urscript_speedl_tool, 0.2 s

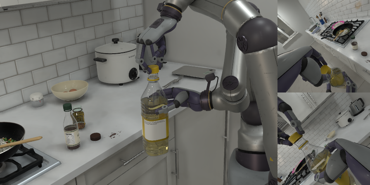R 23 401 936, -94 21 -29, -29 0 96, 70, tips 16 7 137, 26 93 138, 5 94 138, -16 95 134. L 22 273 936, 0 100 2, 82 -1 57, 27, tips 17 -28 137, 24 -71 138, 6 -71 138, -11 -27 71. Camera 1505, -2 35 94, 100 7 0

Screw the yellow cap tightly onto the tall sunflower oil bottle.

speedl(in_tool([0.000, 0.000, 0.000, 0.00, 0.00, 0.00]), a=5) # right
rq_move(121) # right
set_thumb([0.000, 0.000, 0.000]) # right
set_index([0.000, 0.000, 0.000]) # right
set_middle([0.000, 0.000, 0.000]) # right
set_ring([0.000, -0.006, 0.003]) # right
speedl(in_tool([-0.002, -0.001, 0.000, 0.01, 0.02, 0.00]), a=5) # left
rq_move(224) # left
set_thumb([0.000, 0.000, 0.000]) # left
set_index([0.000, 0.000, 0.000]) # left
set_middle([0.000, 0.000, 0.000]) # left
set_ring([0.000, 0.000, 0.000]) # left
